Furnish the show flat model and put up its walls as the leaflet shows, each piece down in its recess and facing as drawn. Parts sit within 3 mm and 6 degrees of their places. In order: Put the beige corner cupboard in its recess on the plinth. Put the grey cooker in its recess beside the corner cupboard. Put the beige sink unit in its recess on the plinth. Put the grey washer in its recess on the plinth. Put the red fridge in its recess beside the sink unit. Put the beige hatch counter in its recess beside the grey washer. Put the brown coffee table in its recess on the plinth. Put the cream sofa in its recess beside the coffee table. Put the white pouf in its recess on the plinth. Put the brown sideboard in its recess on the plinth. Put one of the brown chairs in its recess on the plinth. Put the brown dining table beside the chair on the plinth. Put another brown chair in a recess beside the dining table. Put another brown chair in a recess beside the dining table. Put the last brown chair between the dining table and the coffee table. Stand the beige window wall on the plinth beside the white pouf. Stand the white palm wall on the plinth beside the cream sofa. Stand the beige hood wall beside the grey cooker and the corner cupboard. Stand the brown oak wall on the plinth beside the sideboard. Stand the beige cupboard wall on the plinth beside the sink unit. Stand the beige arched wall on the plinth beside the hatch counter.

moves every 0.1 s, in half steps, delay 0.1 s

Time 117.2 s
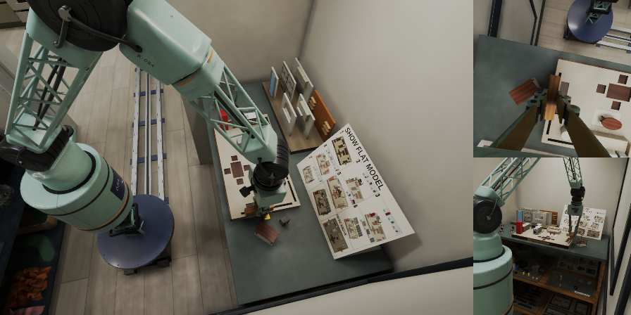C557 R518714334497600499477501597023e448536345

R507522540
R503520523
R502518512
R501512503
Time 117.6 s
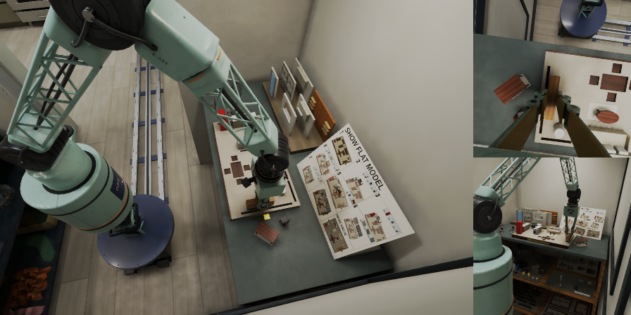C557 R519718340497600499480500598023e451539348

R500508500
hold
hold
hold
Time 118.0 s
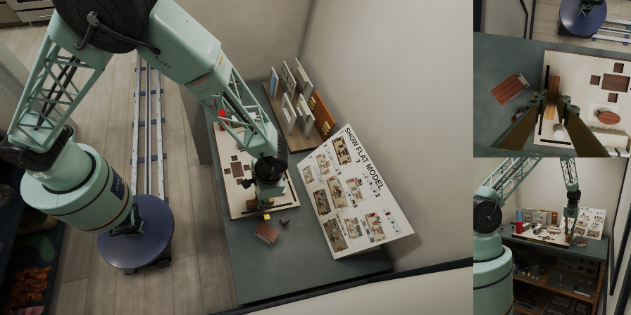C557 R519719340497600500480500598023e451540348

R500500500
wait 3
R500500500
R499504502
R499506502
R499506502
R500506500
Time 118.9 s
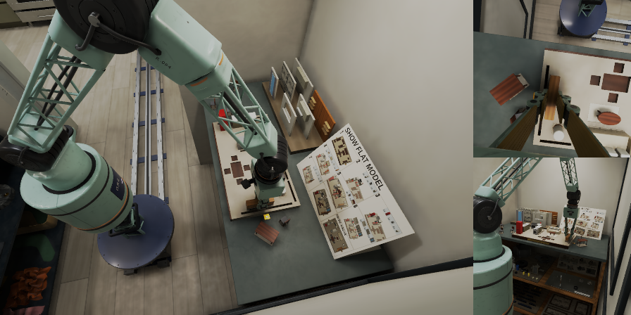C557 R519720340497600500480500598023e452540348

R502506501
R502506501
R502504501
R500506500500500496500
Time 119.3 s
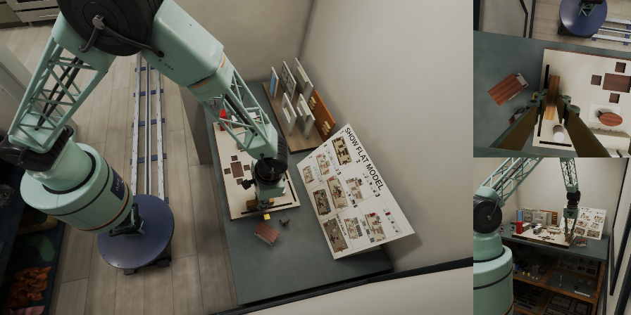C557 R519721340497600500480500598023e453541348

R498508499
R498506499500500496500
R500502500501500498500
hold
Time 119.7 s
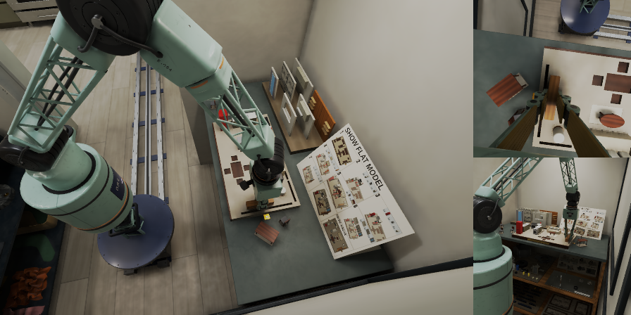C557 R519723340500600500480500598023e452541348

hold
R500502500500500500510
hold
hold
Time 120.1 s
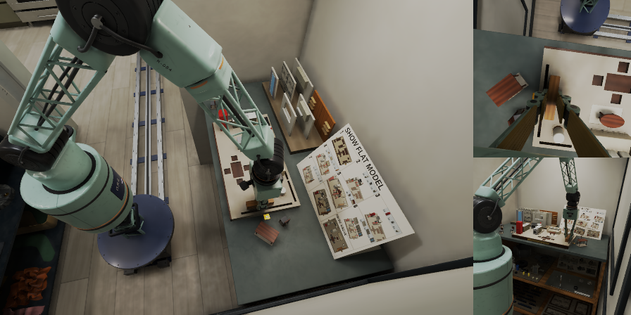C557 R519723340500600500480500598023e452541348

R500500500
hold
hold
hold
R500484500
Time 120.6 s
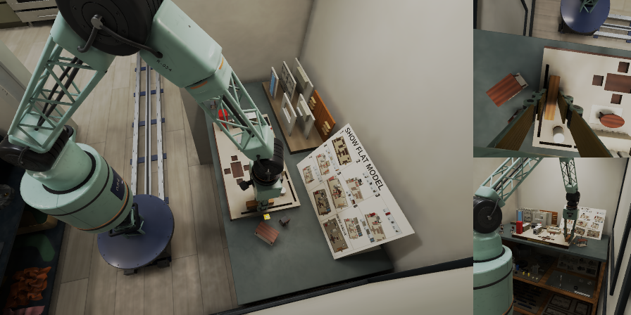C557 R519723340500600500480500598033e452541348

R503466499
R509442493
R515432489500494500508
R520442484502476501500
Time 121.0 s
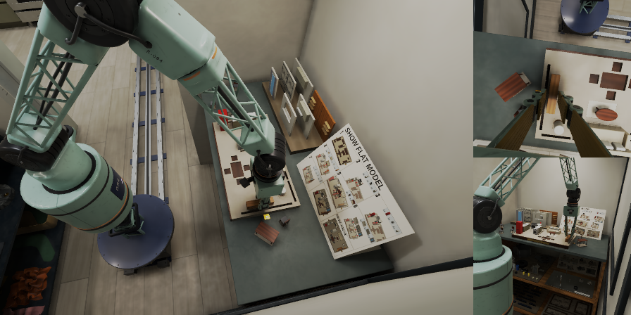C557 R520715339501600500479500598033e449537348

R520460484501456503500
R522482483499446502500
R521490487499442502500
R519494486500442500500
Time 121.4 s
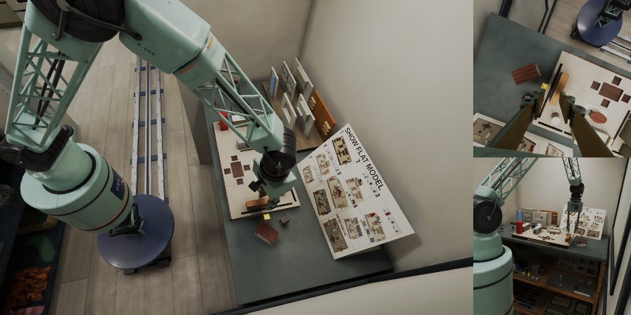C557 R525706336500600500446500584041e446535346

R521498485500442500500
R521500485500442500500
R521500485499442497500
R520504484499442497500
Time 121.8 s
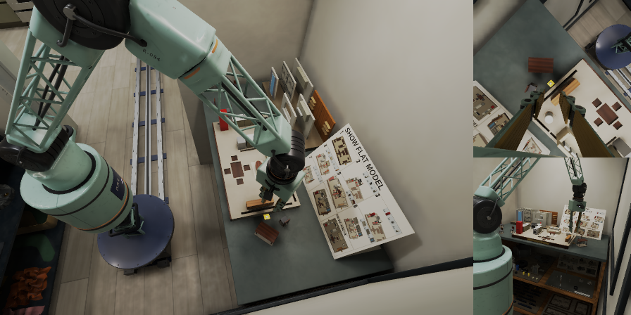C557 R529706333499600500416499555041e448537344

R520502484501444498500
R521504485500444500500
R520506484500444500500
R519506486498442499500
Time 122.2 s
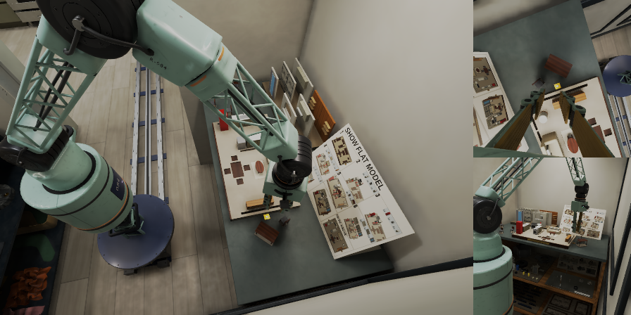C557 R533707330499600500401499517041e450539342

R519508486499442497500
R521508487501442498500
R521506485500444500500
R521508485500444500500
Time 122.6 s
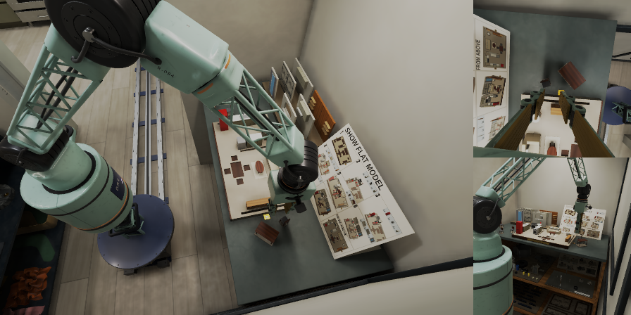C557 R537709327499600500403500475041e453543340

R521510485498448499500
R520512482499460497500
R522514483499474497500
R517514485501488498500
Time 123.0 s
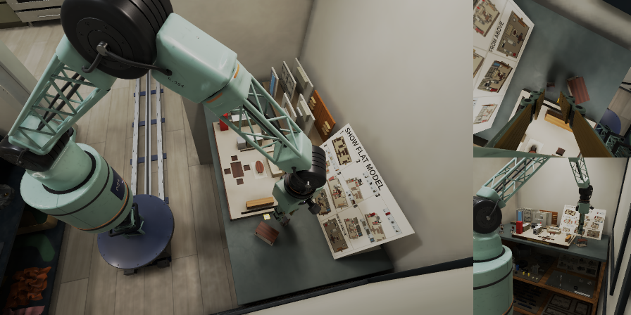C557 R541711324500600500415500448041e456546339

R512514492
R506512496
R503508499498500499500
hold
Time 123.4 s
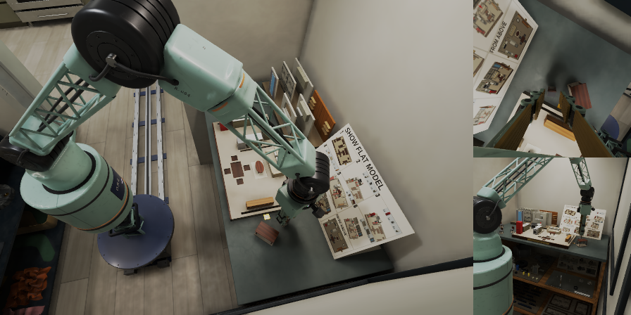C557 R543713322500600500416500446041e458549338

hold
hold
hold
hold
R500516500
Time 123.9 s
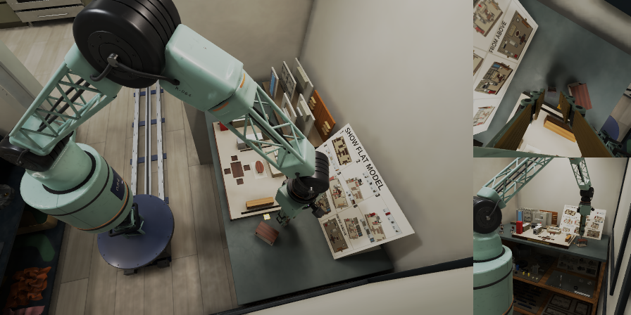C557 R543713322500600500416500446041e458549338

R499534502
R499550502
R499552502
R500542500
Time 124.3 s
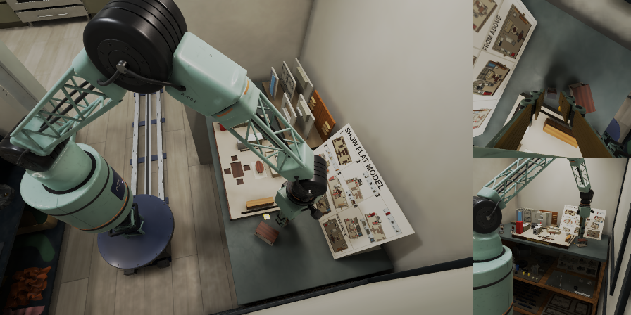C557 R543721323499600500416499446041e462553337

R500532500
R500518500
R502510501
hold
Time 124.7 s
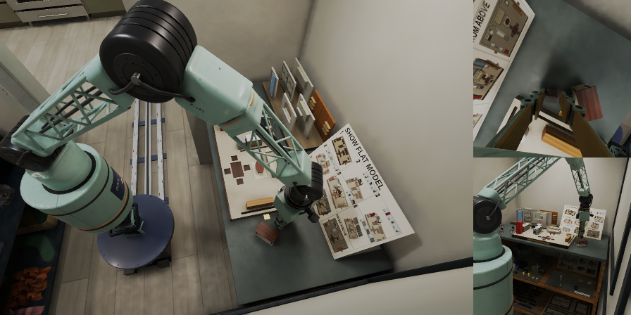C557 R543727323499600500416499446041e464556337

hold
R498500499501500498474
hold
hold
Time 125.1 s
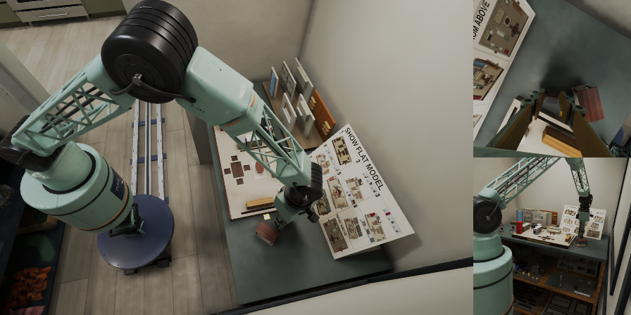C557 R543727323500600500416500446041e463556337

hold
hold
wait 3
R498486506
R493468512
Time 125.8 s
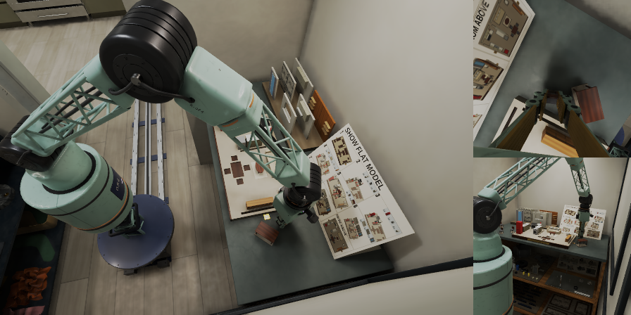C557 R543727323500600500416500446025e463555337

R486442522
R479430530
R469418543501504503500
R456420553500508504500
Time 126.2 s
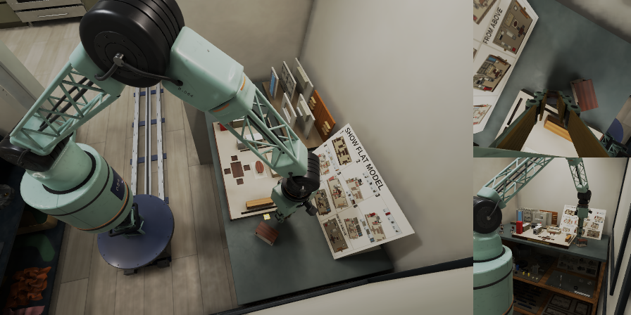C557 R540715328501600500416501446025e455544342

R440446566500514504500
R426480573501520503500
R418510576501524503500
R415520575501524503500
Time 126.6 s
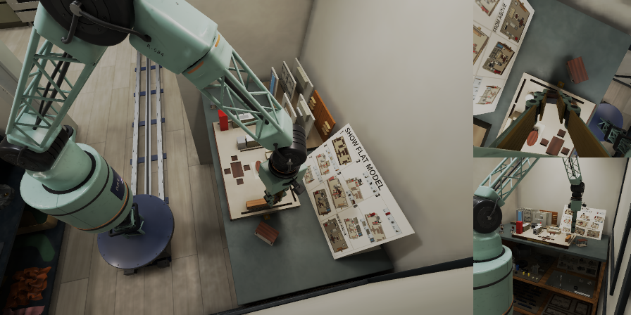C557 R527706341502600499410501457025e445533351

R415528575503524503500
R415528573503524503500
R423528565503522503500
R432526558503518503500
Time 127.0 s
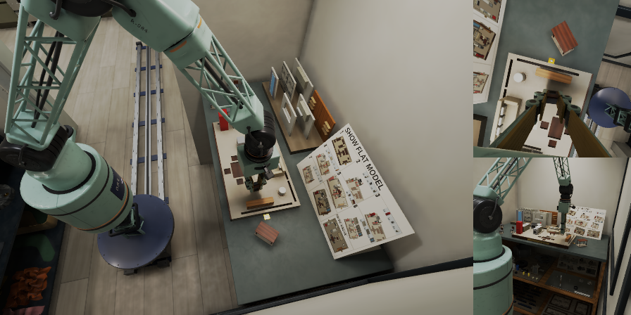C557 R512711354502600499404501471025e442530357

R447522545503510503500
R463520532503504503500
R477518519
R489518511
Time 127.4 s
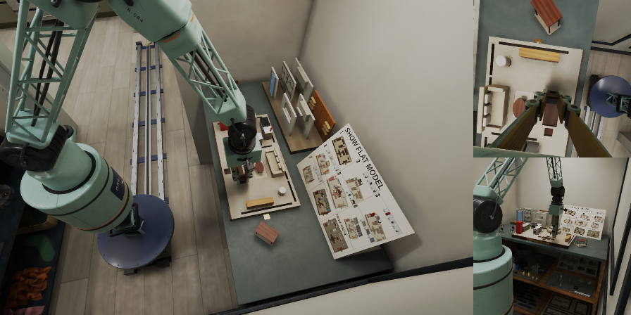C557 R500715364501600499402501479025e440528363

R496514505
R499510502
hold
hold
